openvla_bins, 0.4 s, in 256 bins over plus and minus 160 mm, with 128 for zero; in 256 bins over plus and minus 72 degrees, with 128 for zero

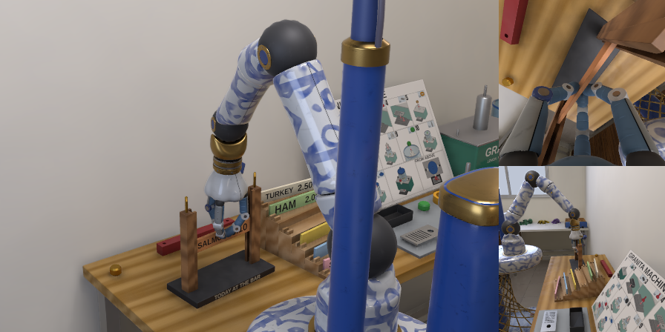R -55 141 1598, -6 91 42, 68 34 -65, 3, tips 0 -13 146, 6 5 144, -6 5 144. Base. Camera 865, 1 -92 -38

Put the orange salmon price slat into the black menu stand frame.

128 157 140 128 128 128 0 128 128 128 128 128 128 128 128 128 128 128 128
